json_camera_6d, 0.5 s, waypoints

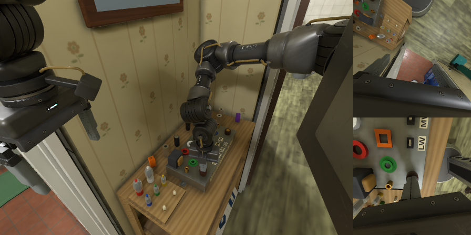R 111 211 704, 6 81 58, 95 13 -28, 0. L -187 70 299, 6 81 58, -28 57 -77, 110. Base. Camera 671, -6 -82 -58
{"right": {"position": [0.111, 0.211, 0.704], "rotation": [0.307, -0.565, 0.766, 0.950, 0.130, -0.285], "gripper": 0.000}, "left": {"position": [-0.187, 0.070, 0.299], "rotation": [0.959, 0.114, -0.260, -0.278, 0.568, -0.775], "gripper": 0.110}, "base": [0.000, 0.000, 0.000]}

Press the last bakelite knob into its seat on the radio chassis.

{"right": {"position": [0.109, 0.207, 0.702], "rotation": [0.314, -0.559, 0.768, 0.948, 0.137, -0.287], "gripper": 0.043}, "left": {"position": [-0.188, 0.069, 0.300], "rotation": [0.959, 0.113, -0.261, -0.278, 0.568, -0.775], "gripper": 0.110}, "base": [0.000, 0.000, 0.000]}
